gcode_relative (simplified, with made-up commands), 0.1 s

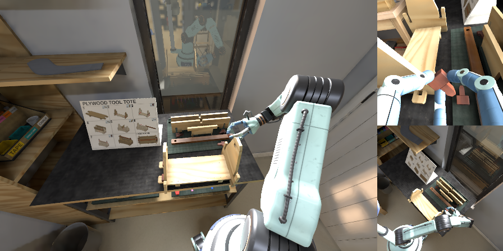R 387 -203 144, 8 87 -49, 72 -39 -57, 24, tips 0 -19 146, 17 11 146, -19 10 147. Base. Camera 45 180 696, 65 -25 -72, -37 -93 0

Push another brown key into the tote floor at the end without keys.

G91 G1 X-8.1 Y-2.7 Z-4.4 A2.6 B2.6 C-2.2 S8.9
